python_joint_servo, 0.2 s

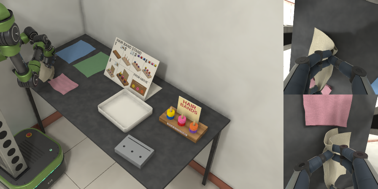R joints -33 5 102 -15 -85 -145, 441 6 861, -24 2 -97, -97 5 24, 0, tips 0 -3 141, 12 9 145, -12 8 145. L joints -14 0 108 -9 -83 -161, 459 133 861, -23 -2 -97, 97 10 -24, 0, tips 0 3 142, 12 -7 145, -12 -6 145. Torso joints 658. Base. Camera -586 -1556 2214, 59 42 -69, 58 -82 0
right.servo_j([-0.582, 0.094, 1.776, -0.264, -1.489, -2.536])
right.gripper.move(0.000)
right.move_thumb(0.000, -0.003, 0.141)
right.move_index(0.012, 0.009, 0.145)
right.move_middle(-0.012, 0.008, 0.145)
left.servo_j([-0.244, -0.006, 1.892, -0.154, -1.449, -2.810])
left.gripper.move(0.000)
left.move_thumb(0.000, 0.003, 0.142)
left.move_index(0.012, -0.007, 0.145)
left.move_middle(-0.012, -0.006, 0.145)
torso.move(0.658)
base.move(0.000, 0.000, 0.000)

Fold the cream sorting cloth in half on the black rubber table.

right.servo_j([-0.521, 0.174, 1.627, -0.198, -1.475, -2.580])
right.move_thumb(0.000, 0.008, 0.135)
right.move_index(0.012, -0.003, 0.140)
right.move_middle(-0.012, -0.004, 0.140)
left.servo_j([-0.223, 0.093, 1.729, -0.120, -1.460, -2.824])
left.move_thumb(0.000, -0.010, 0.135)
left.move_index(0.012, 0.005, 0.140)
left.move_middle(-0.012, 0.005, 0.139)
